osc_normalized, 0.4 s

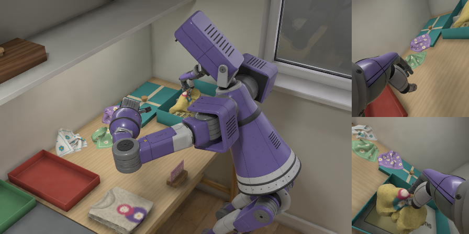R 456 -302 173, 4 0 -100, 100 0 4, 4, tips 14 30 124, 21 49 125, 3 49 127, -13 47 121. L 481 162 193, 1 0 -100, -87 49 -1, 30, tips 15 -24 124, 21 -69 126, 4 -69 125, -13 -69 122. Base. Camera -514 1322 1281, 45 -70 -55, -85 -53 0

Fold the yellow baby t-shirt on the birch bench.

[0.007, -0.001, 0.074, 0.000, 0.000, 0.000, 1.00, 0.000, 0.000, 0.000, 0.000, 0.000, 0.000, 0.000, 0.000, 0.000, 0.000, 0.000, 0.000, 0.000, 0.000, 0.000, 0.000, 0.000, 0.000, 0.37, 0.000, 0.000, 0.000, 0.000, 0.000, 0.000, 0.000, 0.000, 0.000, 0.000, 0.000, 0.000, 0.000, 0.000, 0.000]
